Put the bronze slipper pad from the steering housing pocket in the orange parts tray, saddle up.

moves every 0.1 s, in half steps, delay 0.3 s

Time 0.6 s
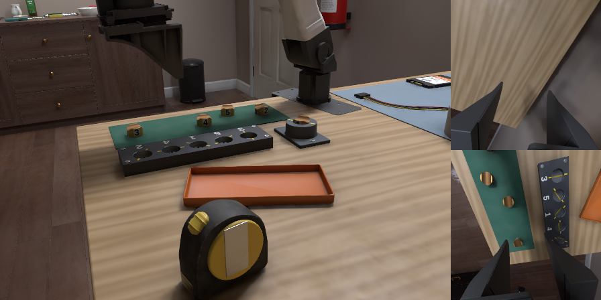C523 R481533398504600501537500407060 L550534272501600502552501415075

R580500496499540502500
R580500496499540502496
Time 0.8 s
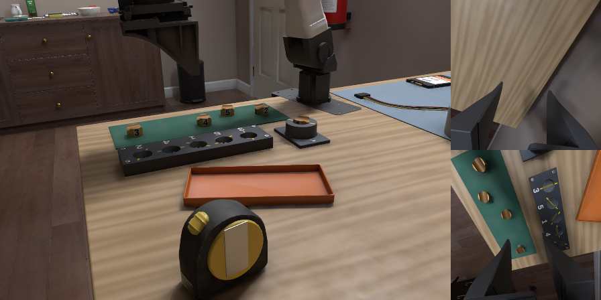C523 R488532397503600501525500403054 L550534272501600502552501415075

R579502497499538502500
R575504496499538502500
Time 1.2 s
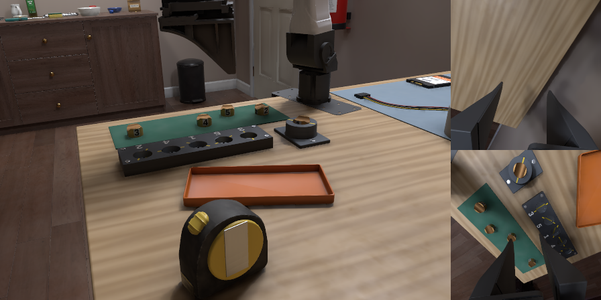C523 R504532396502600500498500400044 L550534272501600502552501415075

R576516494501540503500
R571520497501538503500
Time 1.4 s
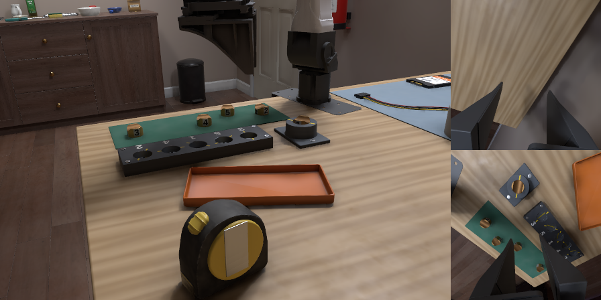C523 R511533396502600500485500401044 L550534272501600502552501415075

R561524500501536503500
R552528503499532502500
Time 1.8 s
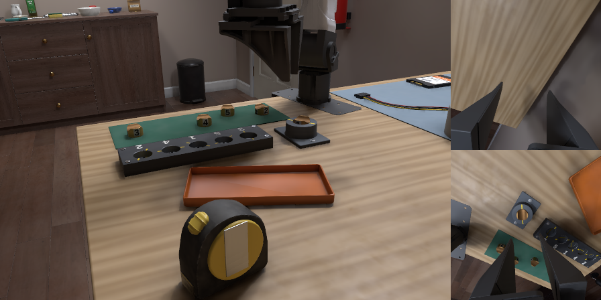C523 R525536394501600500460500408044 L550534272501600502552501415075

R513520500501512503500
hold
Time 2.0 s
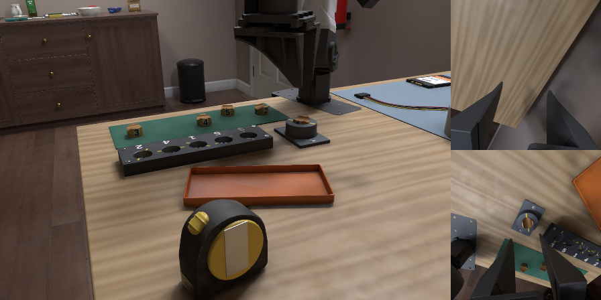C523 R530539394501600500450500413044 L550534272501600502552501415075

hold
hold
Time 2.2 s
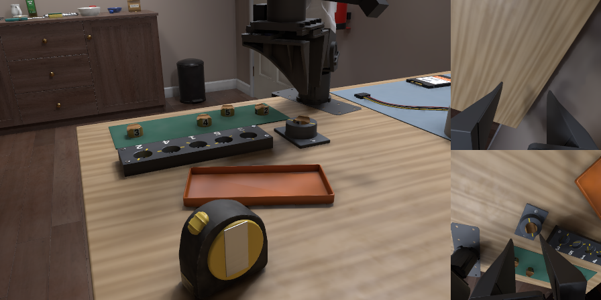C523 R532541394501600500445500416044 L550534272501600502552501415075

R492516499500498500494
R484532497499498497500
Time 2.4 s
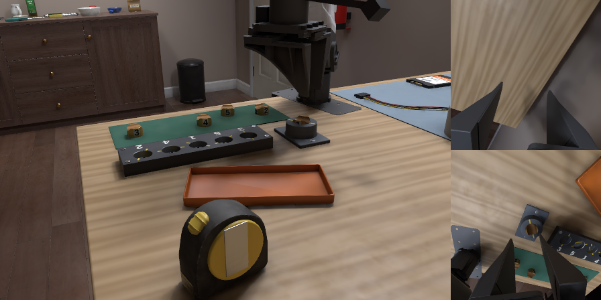C523 R532541394500600499444499417044 L550534272501600502552501415075

R482544498499496497500
R485546499501496498500
R492540499
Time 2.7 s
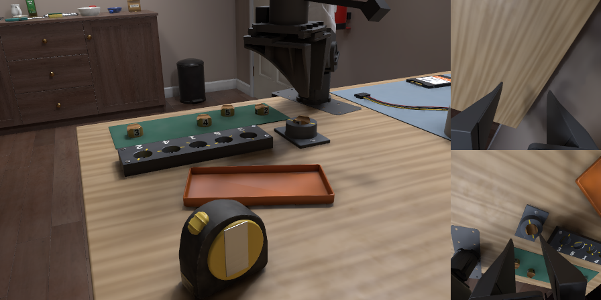C523 R532542394500600500445500417042 L550534272501600502552501415075

R498534499
R501526503
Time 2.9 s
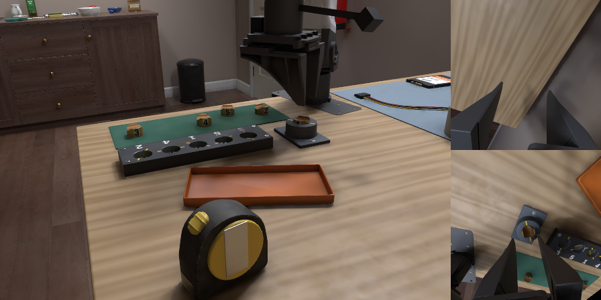C523 R530546394501600499446499416038 L550534272501600502552501415075

R502520505
R501514503
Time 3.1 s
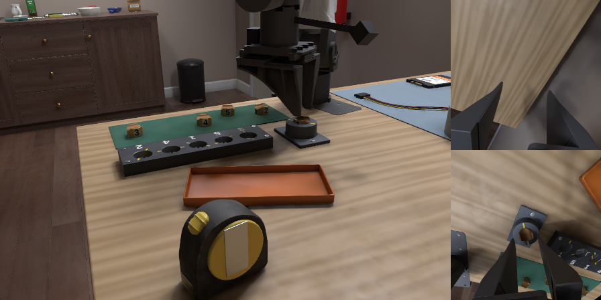C523 R529550393501600499447500415038 L550534272501600502552501415075

hold
hold
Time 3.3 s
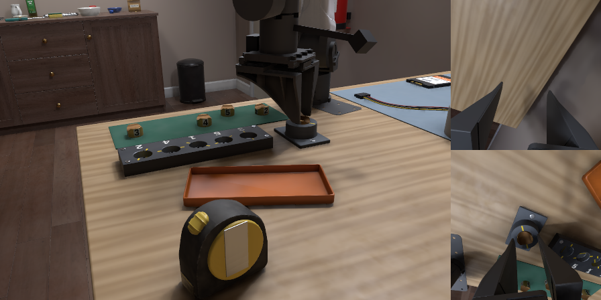C523 R529552393501600499447499415038 L550534272501600502552501415075

R501510504501498496495
R501512504
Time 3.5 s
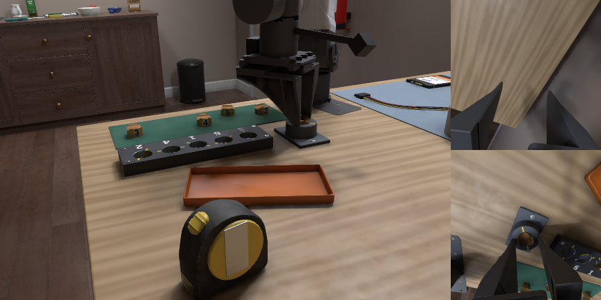C523 R529553393501600499447499415038 L550534272501600502552501415075

R499512502500500500495
hold
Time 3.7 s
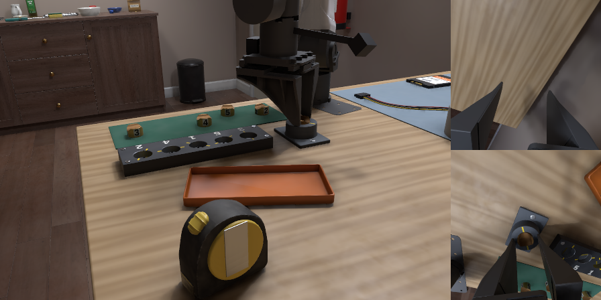C523 R529553393501600499447500415035 L550534272501600502552501415075

R497512503502502501495
hold
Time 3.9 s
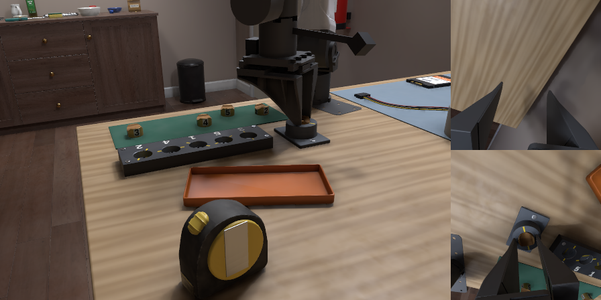C523 R529553393502600499447500415029 L550534272501600502552501415075

R499512504502500501495
hold
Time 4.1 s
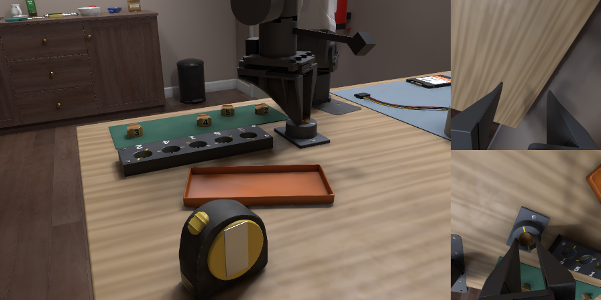C523 R529553393502600499447500415026 L550534272501600502552501415075

R499512504
R499510504
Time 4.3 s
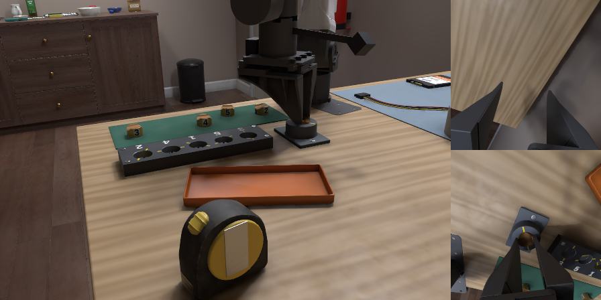C523 R529553393502600499447500415026 L550534272501600502552501415075

R499502504
R499490504
R497476503
R494462498
R487456481
R480458459
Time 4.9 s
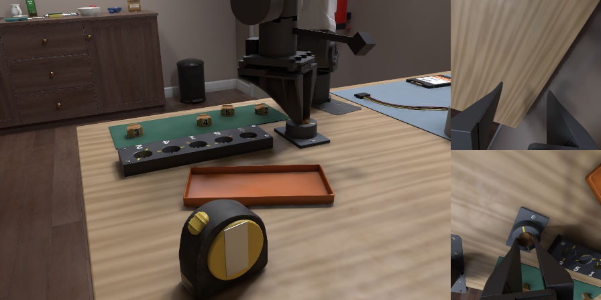C523 R529552393502600499447500415025 L550534272501600502552501415075

R465466429
R455474409
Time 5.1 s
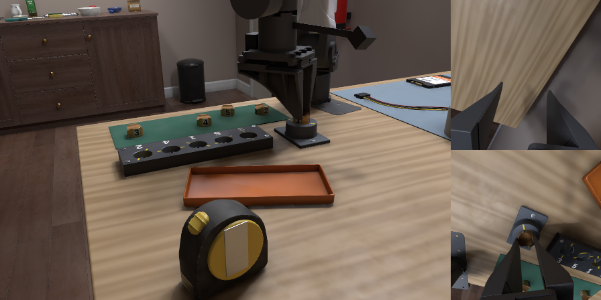C523 R529550393502600500447501415025 L550534272501600502552501415075

R448486398
R448496400
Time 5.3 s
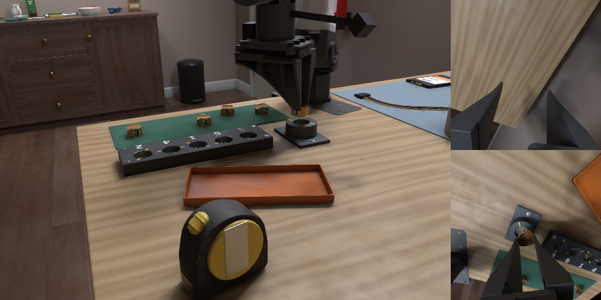C523 R527545390502600499447501415025 L550534272501600502552501415075

R449506402
R450512405
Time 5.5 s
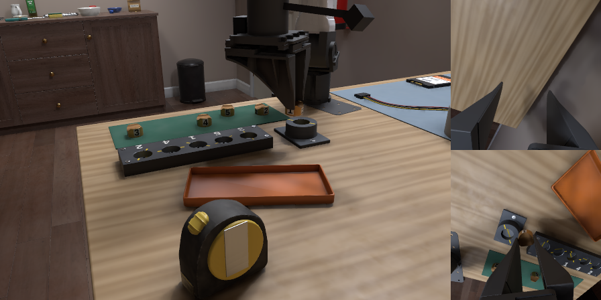C523 R523543381502600499447501415025 L550534272501600502552501415075

R458520418
R468528432
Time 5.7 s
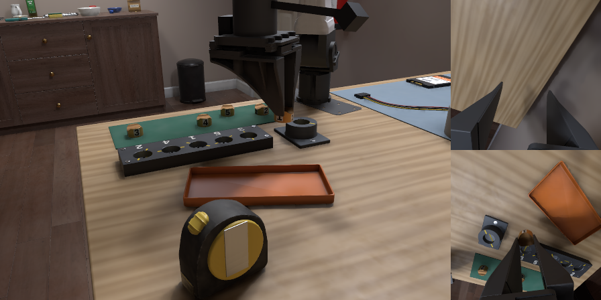C523 R518542372502600499447500415025 L550534272501600502552501415075

R481532451
R488532468
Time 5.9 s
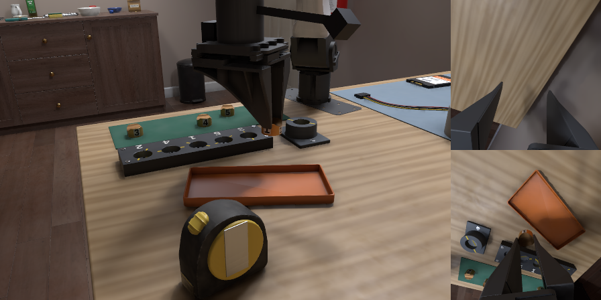C523 R513543362502600499447500415025 L550534272501600502552501415075

R491520482
hold
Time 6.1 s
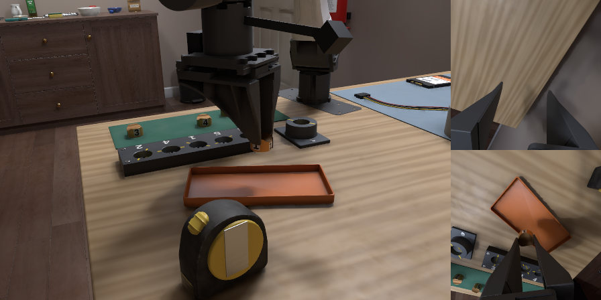C523 R510546356502600499447500415025 L550534272501600502552501415075

R497502490
hold
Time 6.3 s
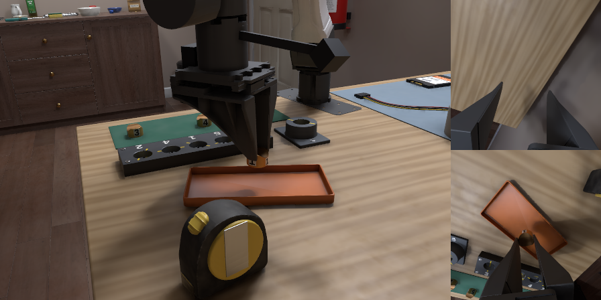C523 R509549353502600500447501415025 L550534272501600502552501415075

R496504492
R496512494
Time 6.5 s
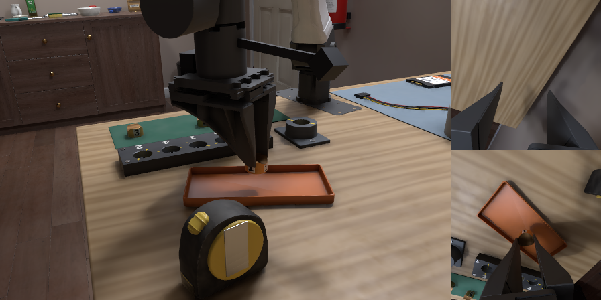C523 R508550352502600500447501415025 L550534272501600502552501415075

R496522494
R499530497
R501534503
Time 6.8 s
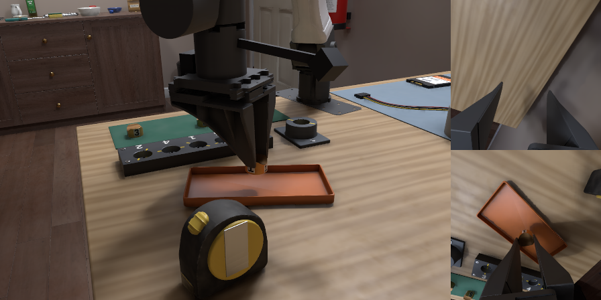C523 R508550352502600500447501415025 L550534272501600502552501415075

R501530504
R501526504
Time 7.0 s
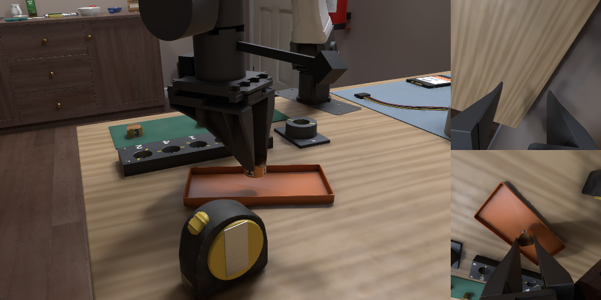C523 R508551351502600499447500415025 L550534272501600502552501415075

hold
hold
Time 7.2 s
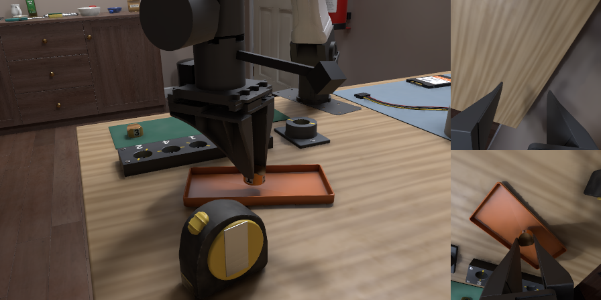C523 R508554351501600498447499415025 L550534272501600502552501415075

R499510504
hold
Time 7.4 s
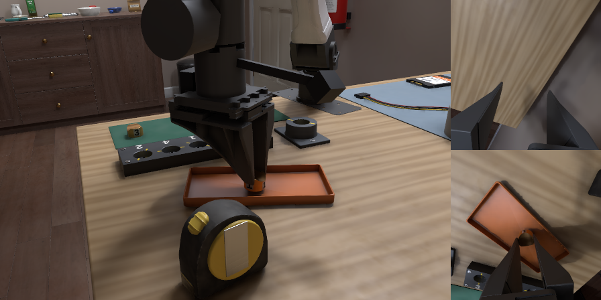C523 R508555352501600499447500415025 L550534272501600502552501415075

R501510503503500499517
hold
hold
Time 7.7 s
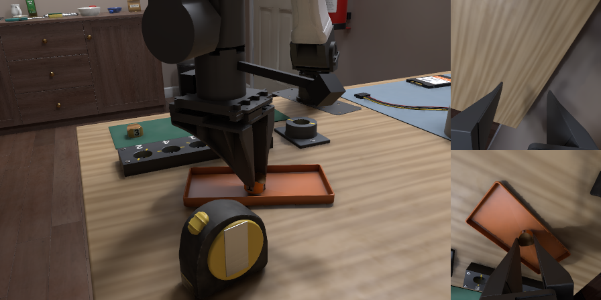C523 R508556352501600499447500415025 L550534272501600502552501415075

R499508502
R499504502
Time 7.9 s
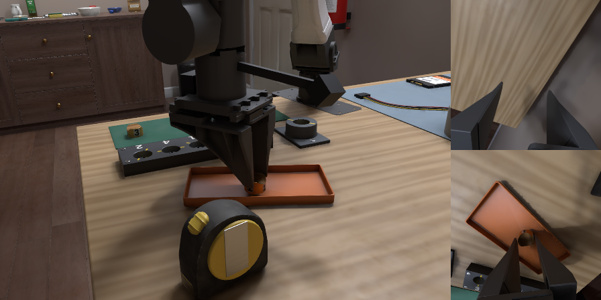C523 R508556352502600499447500415041 L550534272501600502552501415075

R499488502
R499464502502500501522
R499432497
R496406494497500501524
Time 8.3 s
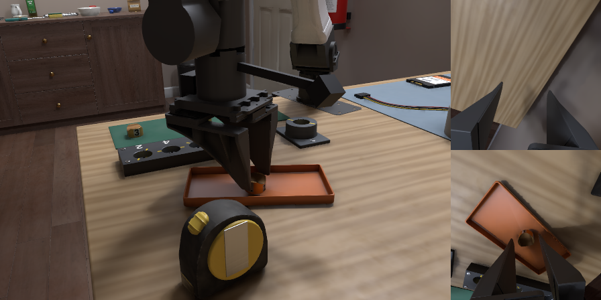C523 R508556352502600499447500415042 L550534272501600502552501415075

R494400494
R498412495
